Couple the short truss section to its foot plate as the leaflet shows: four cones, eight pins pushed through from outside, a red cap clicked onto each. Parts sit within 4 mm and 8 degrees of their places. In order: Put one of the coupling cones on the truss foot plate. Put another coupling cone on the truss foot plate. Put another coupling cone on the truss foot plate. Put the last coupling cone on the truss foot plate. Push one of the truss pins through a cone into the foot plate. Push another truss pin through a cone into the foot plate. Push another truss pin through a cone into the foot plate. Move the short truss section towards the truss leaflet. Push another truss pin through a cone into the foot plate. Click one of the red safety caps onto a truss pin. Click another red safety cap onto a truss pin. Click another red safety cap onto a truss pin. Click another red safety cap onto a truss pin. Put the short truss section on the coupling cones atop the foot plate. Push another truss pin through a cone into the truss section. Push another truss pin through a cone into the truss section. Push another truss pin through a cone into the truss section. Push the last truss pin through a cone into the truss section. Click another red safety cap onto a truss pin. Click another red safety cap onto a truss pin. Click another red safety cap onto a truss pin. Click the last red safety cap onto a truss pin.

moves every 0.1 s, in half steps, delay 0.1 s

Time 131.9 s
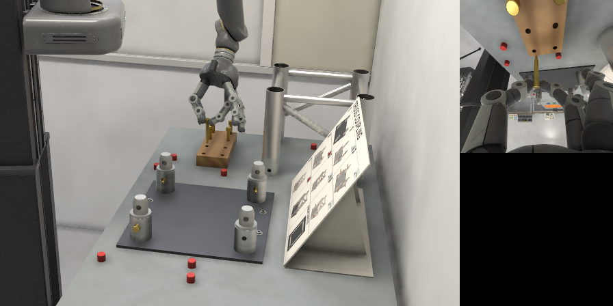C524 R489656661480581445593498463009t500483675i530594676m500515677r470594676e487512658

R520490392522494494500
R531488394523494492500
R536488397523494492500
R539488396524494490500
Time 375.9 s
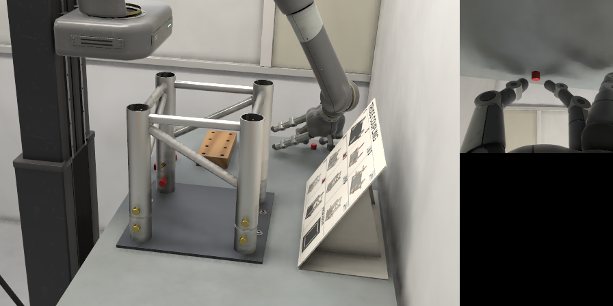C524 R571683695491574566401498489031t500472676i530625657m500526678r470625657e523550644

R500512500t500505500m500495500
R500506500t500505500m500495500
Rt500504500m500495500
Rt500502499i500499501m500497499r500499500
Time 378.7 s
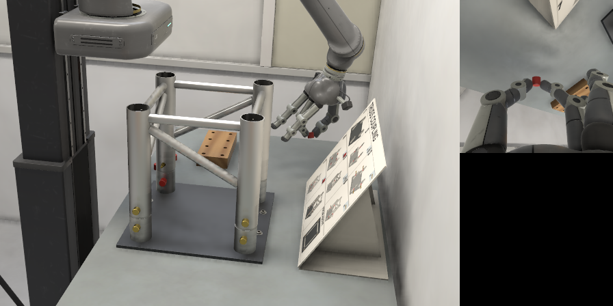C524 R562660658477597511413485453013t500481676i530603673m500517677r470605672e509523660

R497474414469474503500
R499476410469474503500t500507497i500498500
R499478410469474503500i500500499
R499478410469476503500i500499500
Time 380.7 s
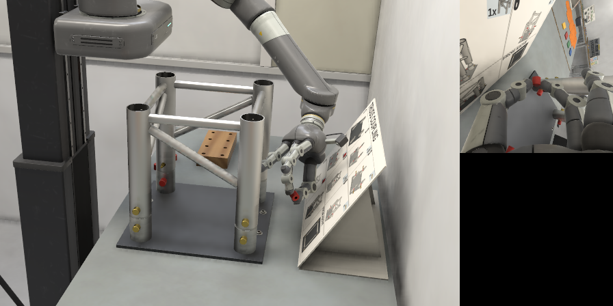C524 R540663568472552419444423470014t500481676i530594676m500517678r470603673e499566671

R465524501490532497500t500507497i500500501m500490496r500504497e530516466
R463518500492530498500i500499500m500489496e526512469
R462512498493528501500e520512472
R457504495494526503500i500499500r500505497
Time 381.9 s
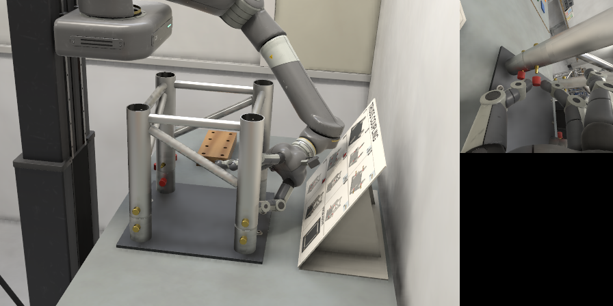C524 R518668566435538434442419510014t500480676i530600674m500518678r470606671e508575659

hold
hold
R499500493497498501500i500502499m500495498r500504497
R497500489496496500500e501500498
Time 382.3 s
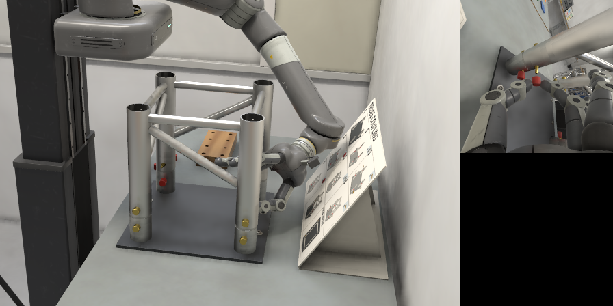C524 R518668566435538434442419510014t500481676i530605671m500518678r470611668e508575659

R497500489
R499500490
R499502490
R499500490
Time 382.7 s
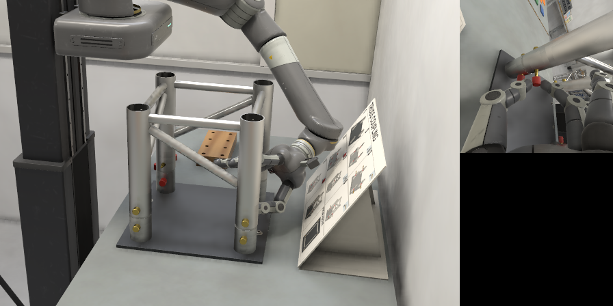C524 R517668564436537433442419511014t500480676i530607670m500518678r470612667e508575658

R498500487
R498500487
hold
hold
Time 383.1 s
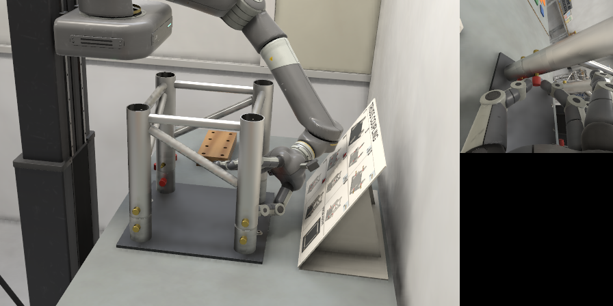C524 R517668561436537433442419511014t500481676i530607670m500518678r470612667e509575657

hold
Rt500502499m500497499r500501499
Rt500501500m500499500r500501500
Rt500498500m500501500r500501500
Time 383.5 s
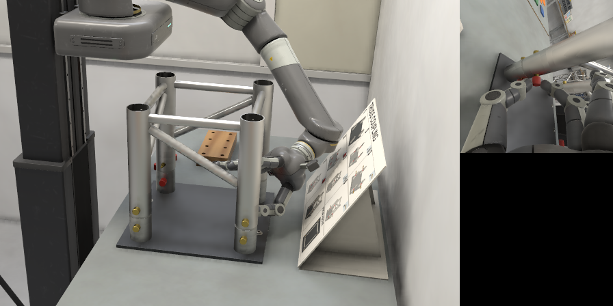C524 R517668561436537433442419511014t500481676i530607670m500518678r470612667e509575657

Rt500497500m500503500
Rt500496500m500504500
hold
Ri500508495r500506496
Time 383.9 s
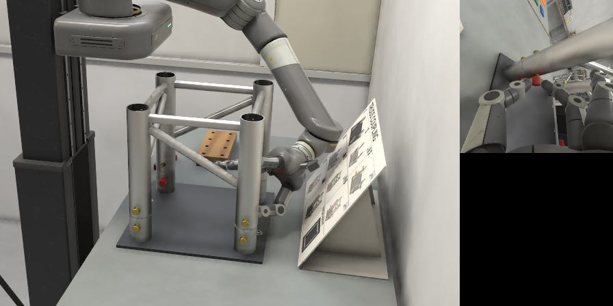C524 R517668561436537433442419511020t500478676i530607670m500521678r470612667e509575657

Ri500512491r500507495
Rt500499500i500513490r500510492
Ri500509492r500508493
Ri500506495
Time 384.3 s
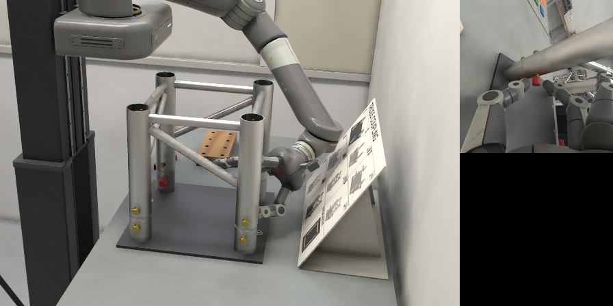C524 R517668561436537433442419511023t500476676i530618663m500523678r470619662e509575657

Ri500504497r500503497
Rr500505496
R501500503
R502500513r500503497
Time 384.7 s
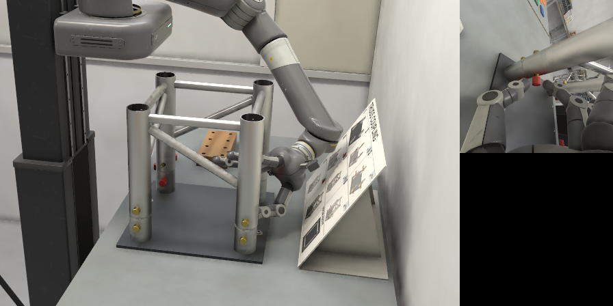C524 R517668561436537433442419511024t500476676i530625657m500523678r470622660e509575657

R508500523503500499500
R514500528505500498500
R520502525506496497500
R533504516507490492500
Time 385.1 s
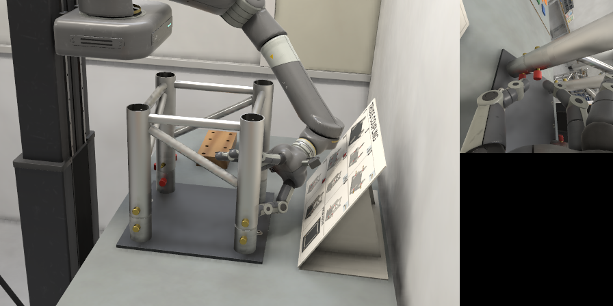C524 R519668565436539433441420509024t500476676i530625657m500523678r470625657e508573659

R541504509507484492500
R544502508506480494500
R542500507506478497500
R539494503506476497500
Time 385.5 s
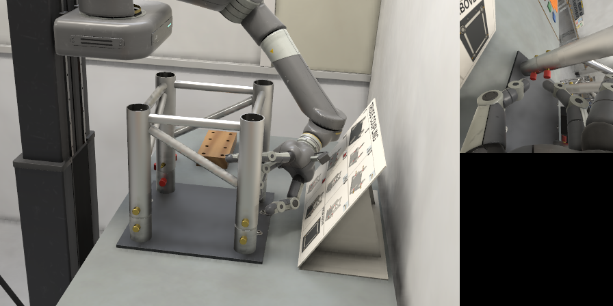C524 R527669568446545429437422499024t500475676i530625657m500523678r470625657e507571662

R537488500507474499500
R535482499508472502500
R534478496510468503500
R531474497510468503500
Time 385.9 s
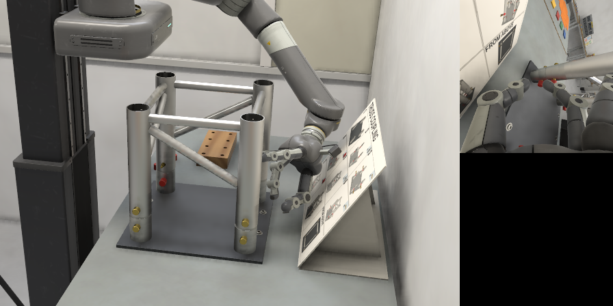C524 R535667568458548423438423485024t500475676i530625657m500523678r470625657e504567666

R530470499509468505500t500492500m500508500
R532468499511466506500t500484500m500516500
R526466498511470509500t500477500m500523500
R513462498515478510500t500473500m500526500
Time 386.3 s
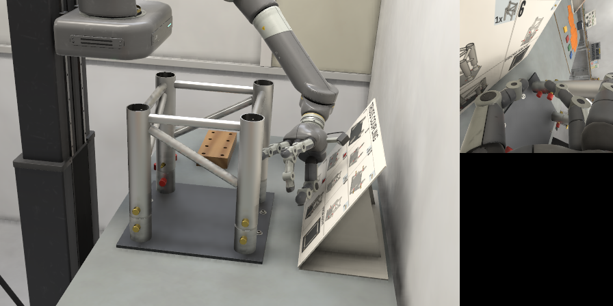C524 R544660567478554419450423461037t500469676i530625657m500530679r470625657e501558671

R505462496518488512500t500476499m500522499
R499468493524496515500
R498476487527500517500
R500480484527500517500
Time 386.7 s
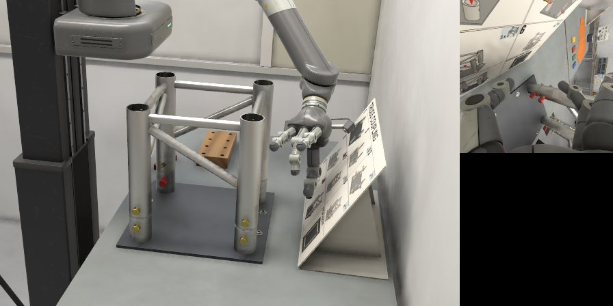C524 R545653567481564425462425445091t500442676i530625657m500556678r470625657e506541668

R496480482527500517500t500499500
R494480483530502516500
R492482482531502515500
R489482478531502515500
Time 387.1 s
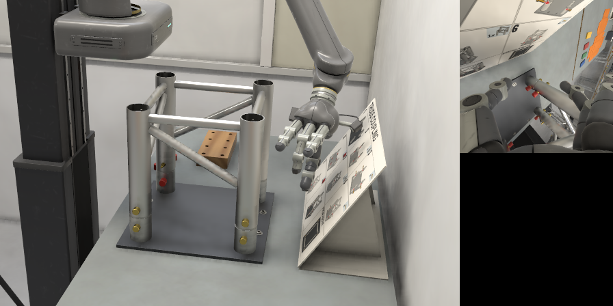C524 R544649564472575440472434430096t500439675i530625657m500559678r470625657e515525652

R485484478531500515500
R483486477531500515500
R481490476531502515500
R482492474531502515500
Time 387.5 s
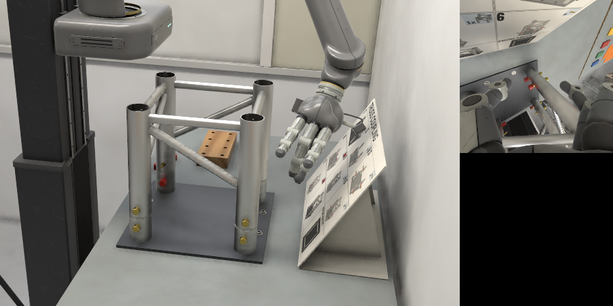C524 R541646559463583458479449417096t500439675i530625657m500559678r470625657e521512633

R481492472532500513500
R480494471532500513500
R477496471532500513500
R475498470532500513500
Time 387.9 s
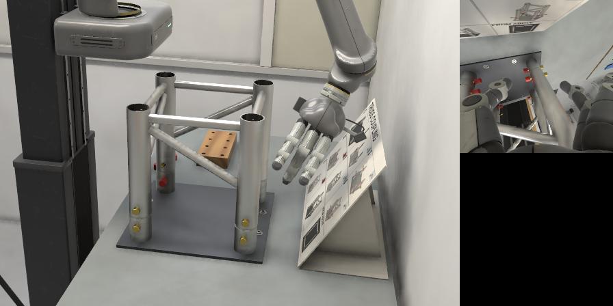C524 R537644554454586478484468407096t500439675i530625657m500559678r470625657e524507612

R475502470529500514500
R472510471528500515500
R468526480527500517500
R461548492521502521500
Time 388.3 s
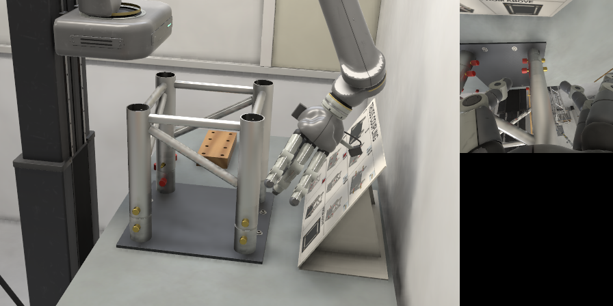C524 R531645548445584498487488402096t500439675i530625657m500559678r470625657e526510594

R461558501513502518500
R465554506508500514500
R470544504504500509500
R477538504
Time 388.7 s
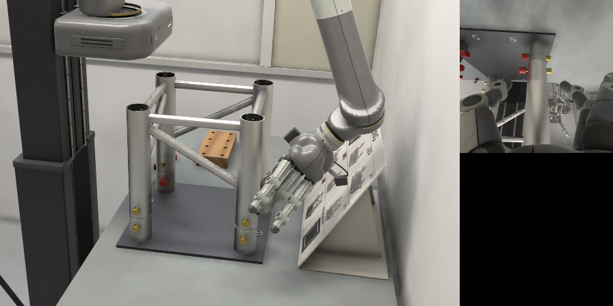C524 R524654547435576507487498401096t500439675i530625657m500559678r470625657e529524586

R480534503
R480532503
R483530502
R488522500
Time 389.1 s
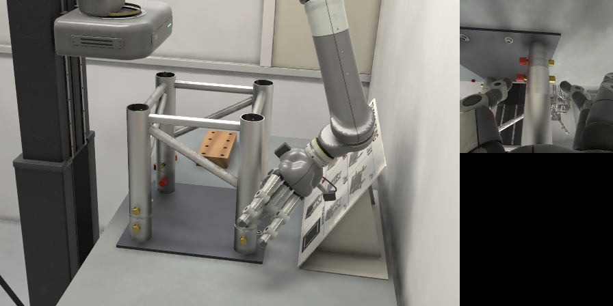C524 R518664548433574508487499401096t500439675i530625657m500559678r470625657e530530585

R493514501
hold
hold
hold
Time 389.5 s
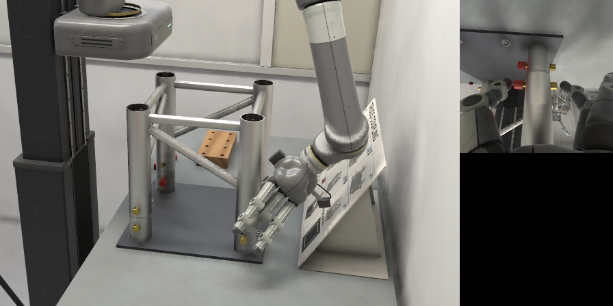C524 R516667548433574508487499401096t500439675i530625657m500559678r470625657e530532584

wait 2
Rt500509500m500491500
Rt500503500m500495500
Rt500510500i500497502m500485499r500495504
Rt500504500i500500499m500495500r500501500
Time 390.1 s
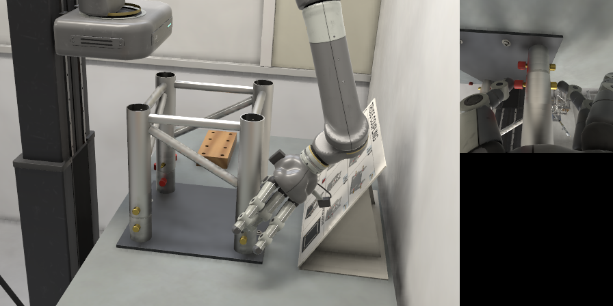C524 R516667548433574508487499401086t500444675i530624657m500553678r470624657e530532584

Rt500504500i500501499m500496500r500501499
Rt500507500i500500501m500488499r500500501
Rt500517499i500495504m500474496r500494505
Rt500524497i500493506m500462492r500493506
